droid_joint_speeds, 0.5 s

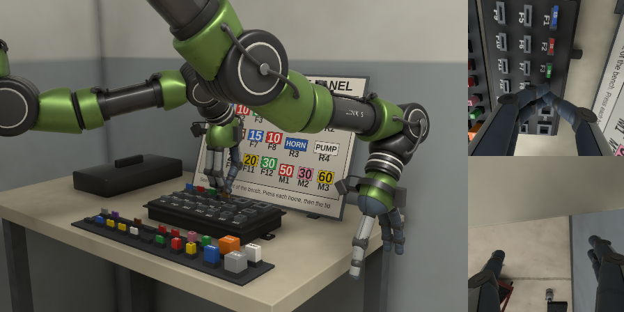R joints 18 38 40 -12 -116 -19, 570 -400 4, 0 0 -100, 100 0 0, 126, tips 0 -75 146, 12 74 147, -12 74 147. L joints -34 18 83 -24 -69 -142, 565 -56 74, 0 1 -100, 100 3 0, 0, tips 0 4 144, 12 -4 145, -12 -3 146. Torso joints 752. Base. Camera -225 -773 376, 73 64 -22, 66 -75 -1

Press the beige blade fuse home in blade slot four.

[0.00, 0.00, -0.01, 0.00, 0.01, 0.00, 0.00, 0.000, 0.000, 0.000, 0.000, 0.000, 0.000, 0.000, 0.000, 0.000, 0.00, 0.01, 0.03, 0.01, -0.03, -0.01, 0.95, 0.000, 0.063, 0.029, 0.000, -0.053, 0.020, 0.000, -0.054, 0.022, 0.001, 0.000, 0.000, 0.000]
